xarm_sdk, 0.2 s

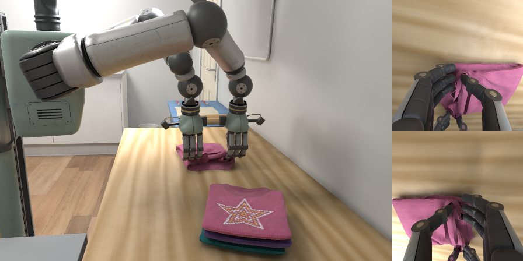R 603 -100 50, 1 12 -99, -14 -98 -12, 18, tips 0 -19 145, 23 17 146, 0 17 147, -23 17 147. L 457 -78 49, 7 11 -99, 14 98 12, 10, tips 0 15 145, 23 -13 146, 0 -12 146, -23 -13 147. Base. Camera 130 -982 398, 34 90 -27, 94 -35 3
right.set_servo_cartesian([603.4, -99.9, 50.4, -173.2, 0.6, -7.9])
right.set_gripper_position(119)
right.move_thumb(0.0, -18.5, 145.0)
right.move_index(23.0, 17.0, 146.4)
right.move_middle(0.0, 16.8, 146.6)
right.move_ring(-23.0, 17.2, 146.7)
left.set_servo_cartesian([457.5, -78.2, 49.3, 173.4, 3.0, 171.8])
left.set_gripper_position(66)
left.move_thumb(0.0, 15.1, 144.9)
left.move_index(23.0, -12.8, 146.3)
left.move_middle(0.0, -12.4, 146.2)
left.move_ring(-23.0, -12.7, 146.5)
base.move(0.0, 0.0, 0.0)

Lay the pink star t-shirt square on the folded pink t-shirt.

right.set_servo_cartesian([602.7, -107.7, 49.3, -176.3, 0.6, -8.0])
right.set_gripper_position(146)
right.move_thumb(0.0, -20.5, 145.0)
right.move_index(23.0, 18.0, 146.4)
right.move_middle(0.0, 18.8, 146.6)
right.move_ring(-23.0, 18.2, 146.7)
left.set_servo_cartesian([456.5, -85.1, 48.4, 176.5, 3.0, 172.0])
left.set_gripper_position(96)
left.move_thumb(0.0, 16.1, 144.9)
left.move_index(23.0, -14.8, 146.3)
left.move_middle(0.0, -14.4, 146.2)
left.move_ring(-23.0, -14.8, 146.5)
base.move(0.0, 0.2, 0.0)
